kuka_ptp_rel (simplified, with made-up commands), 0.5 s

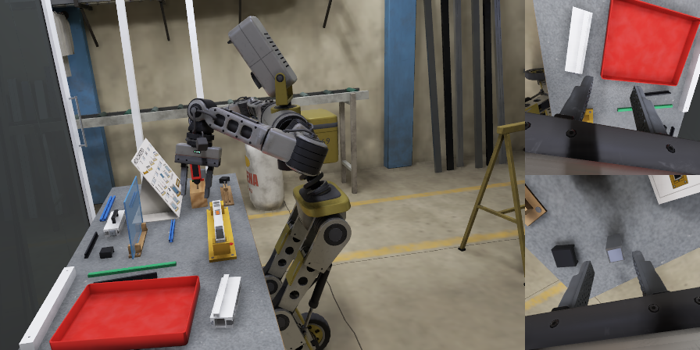R joints 87 81 -101 57 -82 79 -96, 363 -649 856, 0 1 -100, 95 -32 -1, 51. L joints 132 84 -107 118 92 -105 -68, 364 402 1062, 21 14 -97, 97 -19 18, 50. Torso joints 375. Base. Camera 312 1485 1436, -11 -95 -31, -99 14 -8

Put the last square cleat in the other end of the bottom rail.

R: PTP_REL {A1 -0.47, A2 -1.32, A3 -2.27, A4 -2.76, A5 2.08, A6 -2.06, A7 -1.78}
L: PTP_REL {A1 -0.11, A2 0.02, A3 -0.09, A4 0.10, A5 -0.10, A6 0.15, A7 0.08}
SET_torso({t1 1.2})
